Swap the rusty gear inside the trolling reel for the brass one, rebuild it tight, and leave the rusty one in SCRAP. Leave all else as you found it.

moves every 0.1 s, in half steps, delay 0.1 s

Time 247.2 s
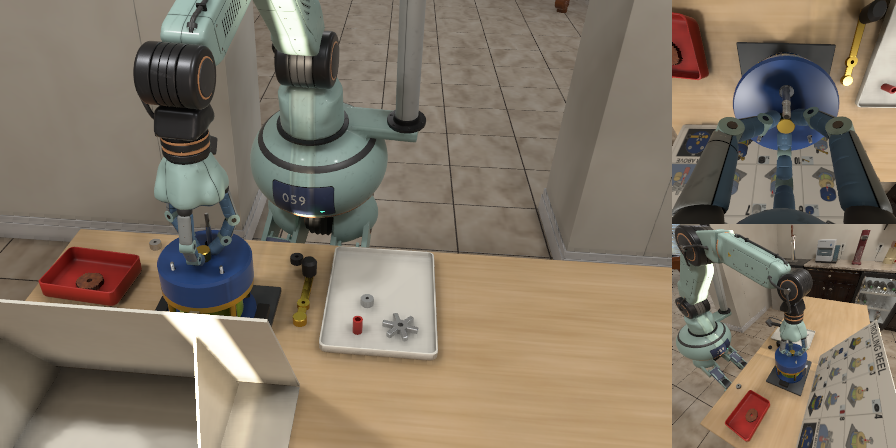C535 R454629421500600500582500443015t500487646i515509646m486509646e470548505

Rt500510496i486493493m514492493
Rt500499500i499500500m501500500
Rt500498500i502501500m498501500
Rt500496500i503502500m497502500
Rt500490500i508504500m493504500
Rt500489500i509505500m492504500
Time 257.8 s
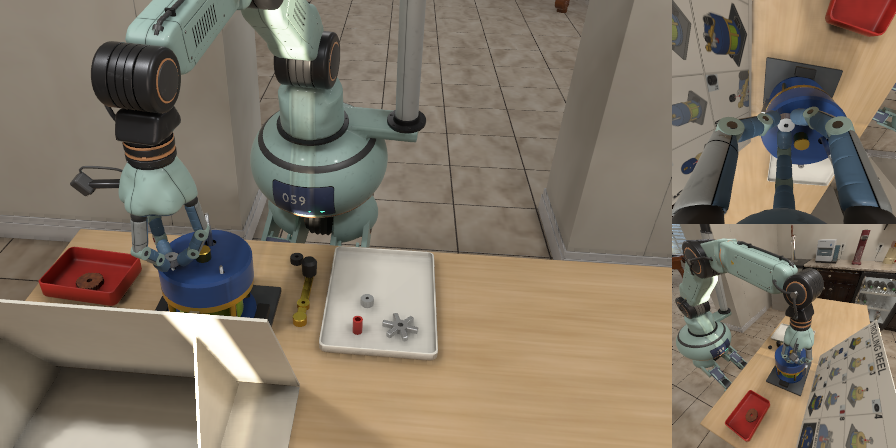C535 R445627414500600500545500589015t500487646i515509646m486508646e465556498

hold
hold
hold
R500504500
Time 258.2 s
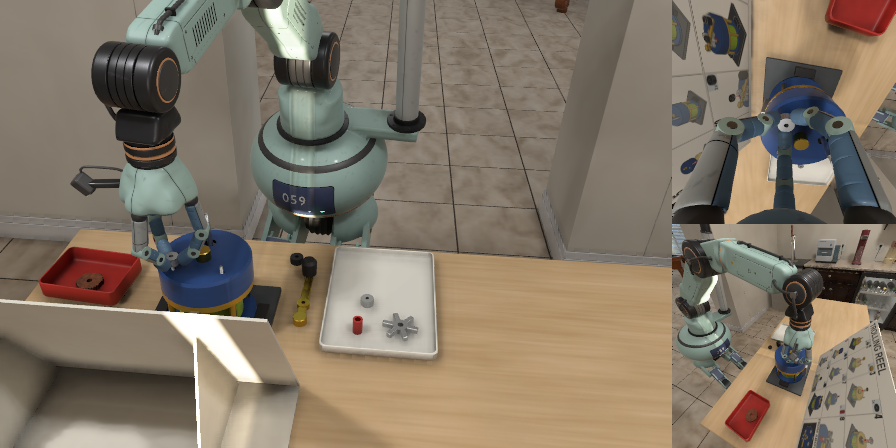C535 R445627415500600500545500589015t500487646i515509646m487509646e465555498

R500508500
R500508502
R500506502
hold
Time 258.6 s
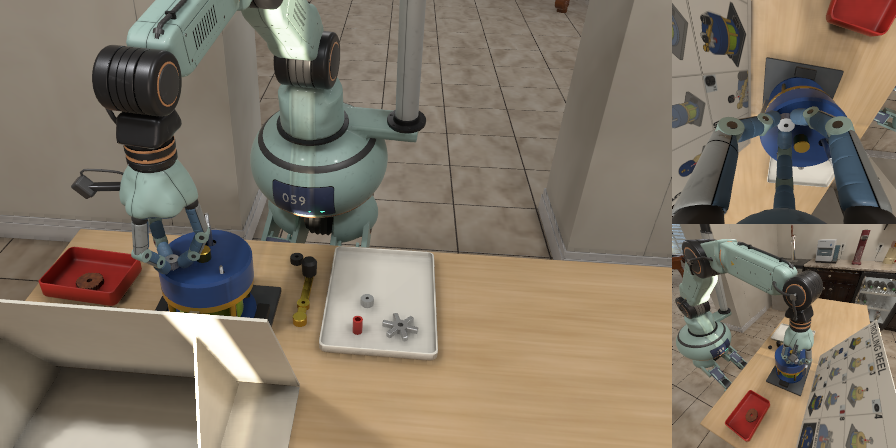C535 R445628415500600500545500589015t500487646i515508646m487509646e465555498

R500498500
R500498502
hold
hold
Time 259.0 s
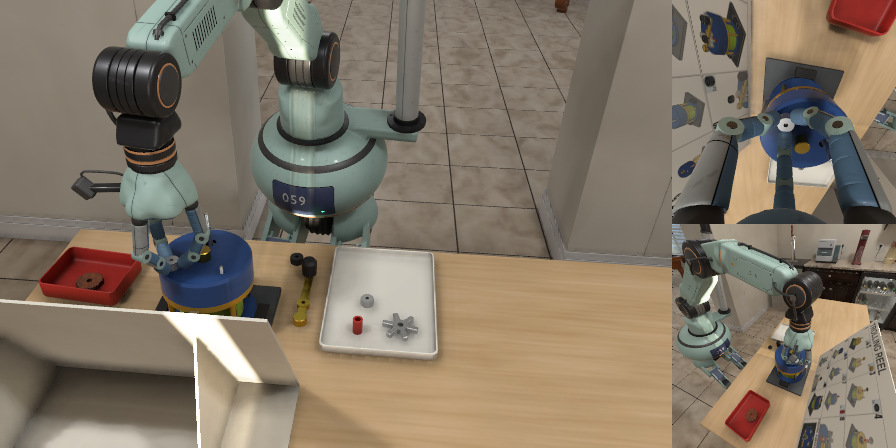C535 R445628414500600500545500589015t500487646i515508646m487509646e465556498

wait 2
R501500504500528500500t500508496m513493493
R501500504500558500500
R501500504500586500500
R501500504500604500500
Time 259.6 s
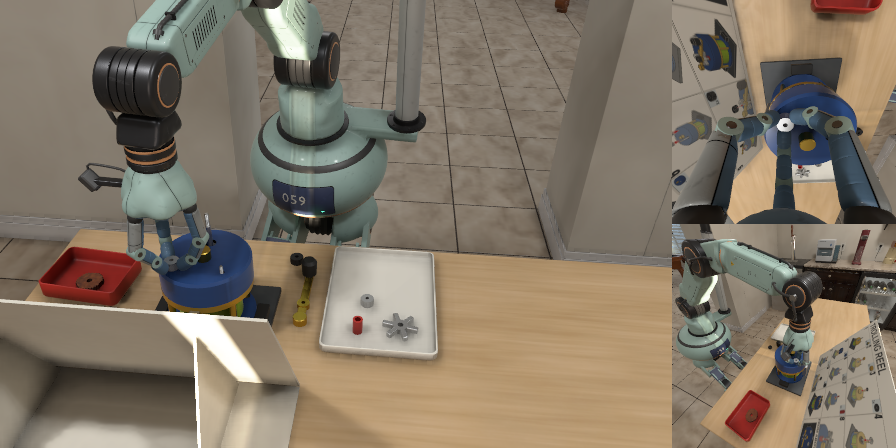C535 R445628415500600500569500572015t500486646i515508646m486508646e465555499

R502500502500612500500
R502500502500614502500
R502500502500614502500
R502500502498616500500
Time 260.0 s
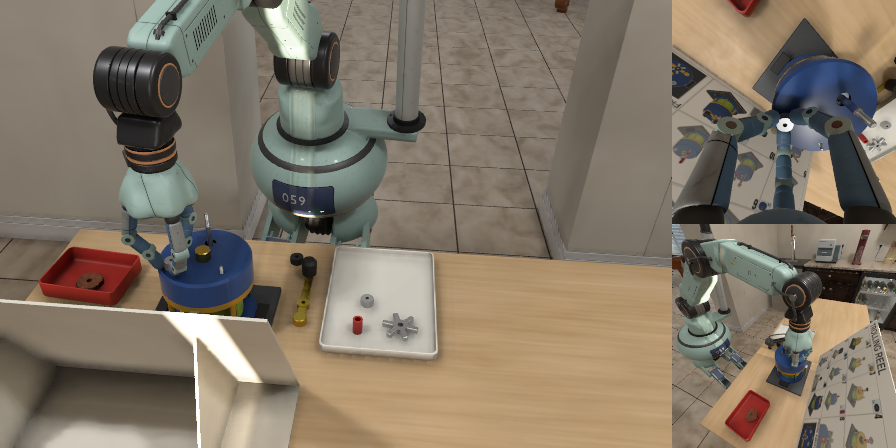C535 R445628415500600500600500497015t500486646i514507646m486508646e465555499

R502500502498616500500
R502500500498616500500
R502500500500616500500
R502500500498616500500
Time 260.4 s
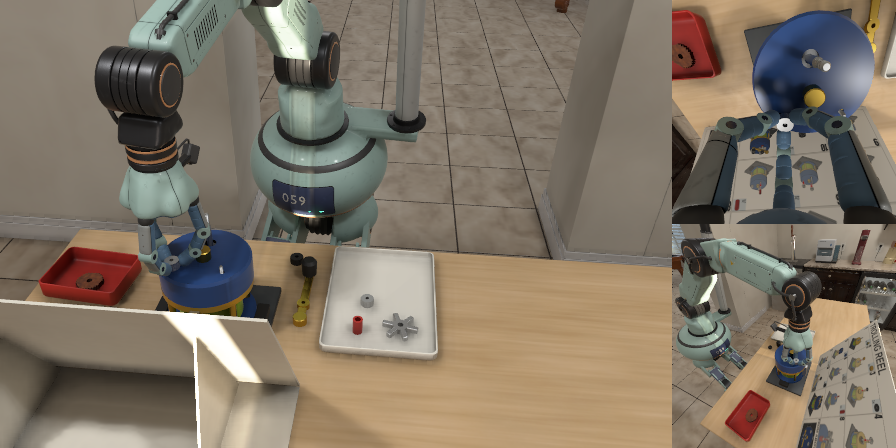C535 R445629415500600500563500422015t500486646i514507646m486508646e466555499

R502500498498614500500
R502500498498614500500
R502500498498614500500
R500500498498614500500t500510496i486496493m513495493
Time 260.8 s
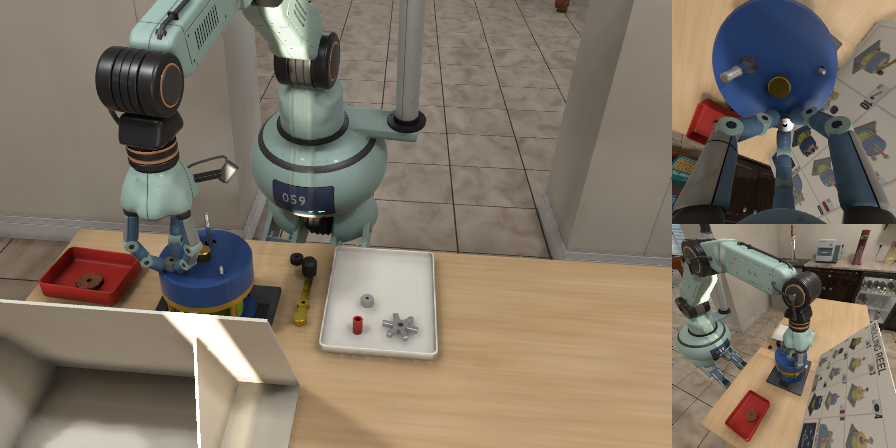C535 R445629415500600500481500402015t500486646i514507646m486508646e466555499

R500500498498612498500
R500500498498614500500
R500500498498614500500
R498500498498614500500
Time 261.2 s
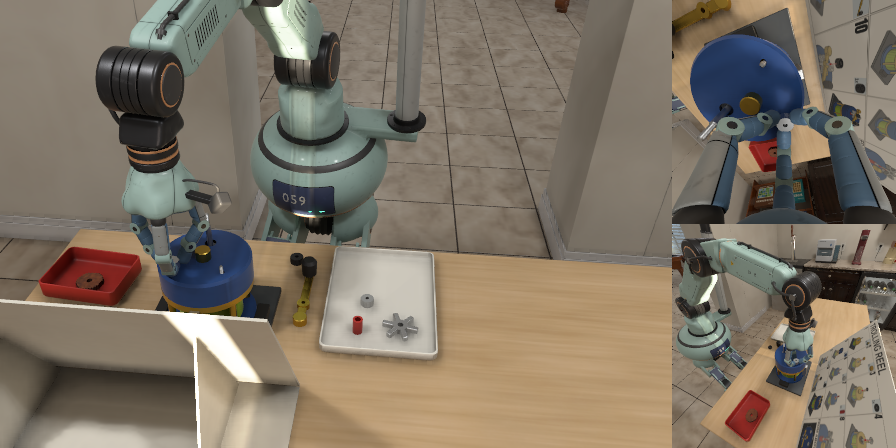C535 R445629415500600500413500450015t500486646i514508646m486508646e466555499

R498500498498614500500
R498500498500612500500
R498500498500614500500
R496500501498614502500
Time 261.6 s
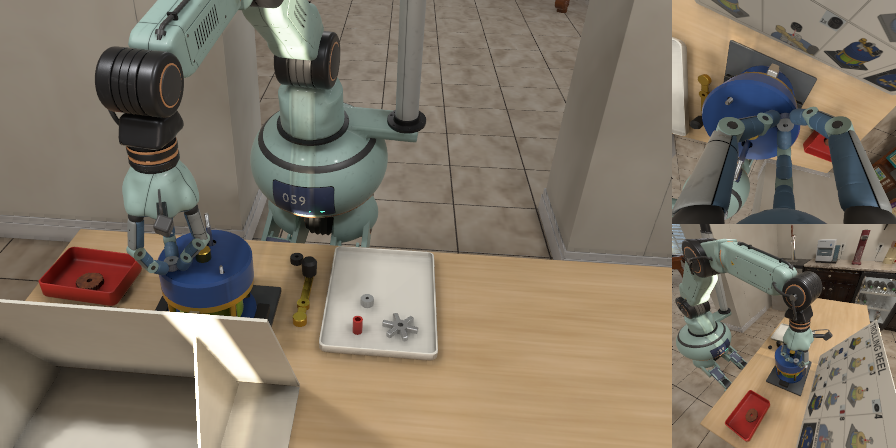C535 R445629415501600500406500534015t500486646i514508646m486508646e466555499

R496500501498614502500
R498500500498614500500
R498500502500612500500
R498500502500606500500
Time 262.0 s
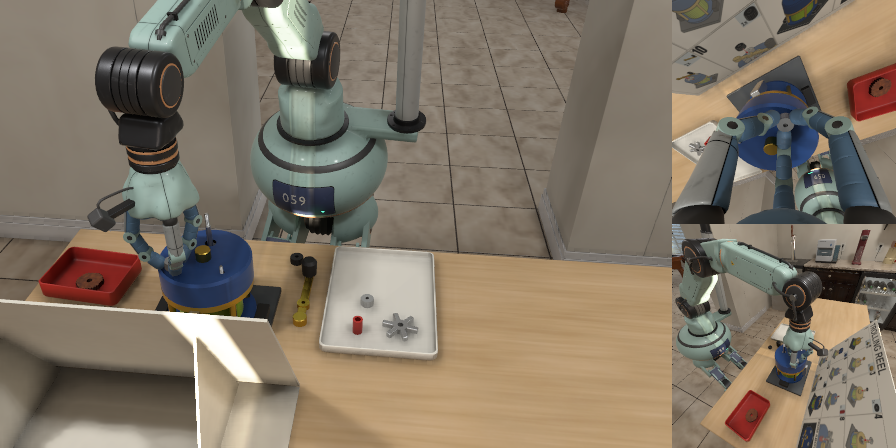C535 R445629415500600500464500593015t500486647i515508646m486508646e466555499

R498500502500568500500
hold
R498500502500504500500
hold
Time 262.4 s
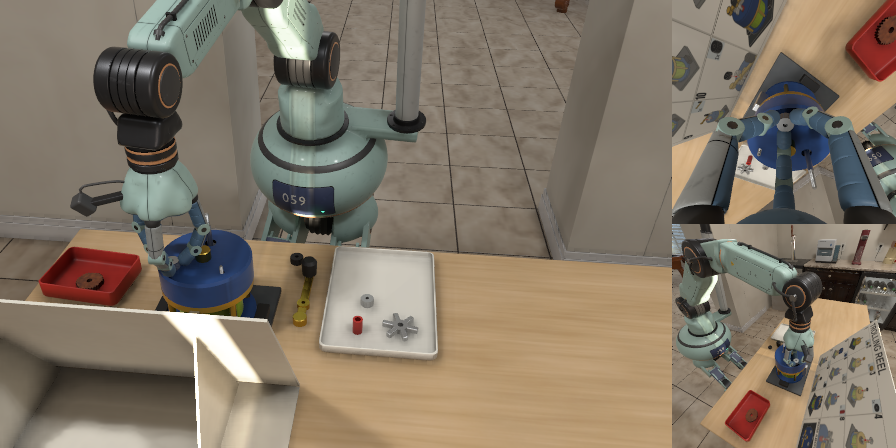C535 R445629415500600500504500600015t500486647i515508646m486508646e465555499

hold
R501496504500480502500t500507496i489497495m510496495
R501490504502460502500t500502499i496499499m503499499
R498488502502440500500t500499500i501500500m499501500
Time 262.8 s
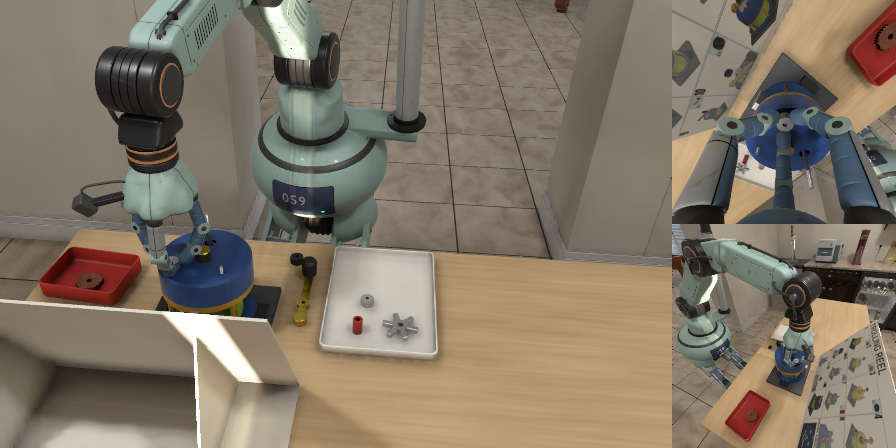C535 R445628415500600500495500600015t500485647i514508646m486507646e466555499

R498488502500420500500t500498500i503501500m498502500
R500492502500400500500t500497500i504502500m497503500
R500498502502386500500i502501500m498502500
R500500500502384500500t500496500m499501500
